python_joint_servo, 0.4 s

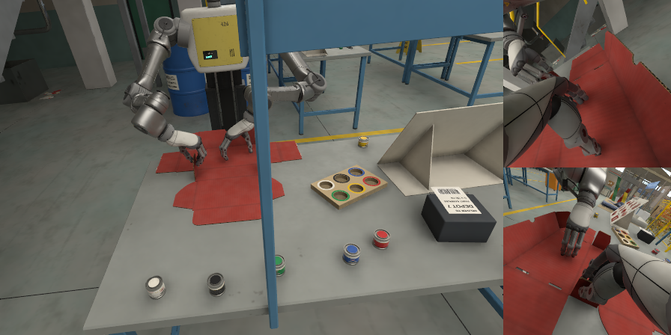R joints 49 27 -28 74 84 -90 -47, 663 -122 865, -22 5 -98, 3 100 4, 6, tips 16 38 134, 25 60 136, 6 60 135, -11 60 132. L joints 37 33 -49 109 59 -65 -13, 562 36 818, 0 0 -100, -24 97 0, 91, tips 10 3 134, 25 -105 135, 7 -104 135, -12 -105 131. Torso joints 741. Base. Camera 1621 50 1409, -84 3 -54, 8 99 -8
right.servo_j([0.850, 0.465, -0.489, 1.289, 1.464, -1.579, -0.824])
right.gripper.move(0.006)
right.move_thumb(0.016, 0.038, 0.134)
right.move_index(0.025, 0.060, 0.136)
right.move_middle(0.006, 0.060, 0.135)
right.move_ring(-0.011, 0.060, 0.132)
left.servo_j([0.642, 0.583, -0.860, 1.902, 1.024, -1.143, -0.232])
left.gripper.move(0.091)
left.move_thumb(0.010, 0.003, 0.134)
left.move_index(0.025, -0.105, 0.135)
left.move_middle(0.007, -0.104, 0.135)
left.move_ring(-0.012, -0.105, 0.131)
torso.move(0.741)
base.move(0.000, 0.000, 0.000)

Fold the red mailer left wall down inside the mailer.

right.servo_j([0.875, 0.459, -0.508, 1.249, 1.461, -1.606, -0.825])
right.gripper.move(0.000)
right.move_thumb(0.018, 0.043, 0.134)
right.move_index(0.024, 0.054, 0.135)
right.move_middle(0.006, 0.055, 0.135)
right.move_ring(-0.011, 0.054, 0.132)
left.servo_j([0.634, 0.577, -0.868, 1.879, 1.018, -1.132, -0.242])
left.move_thumb(0.010, 0.002, 0.134)
left.move_index(0.025, -0.104, 0.135)
left.move_middle(0.007, -0.104, 0.136)
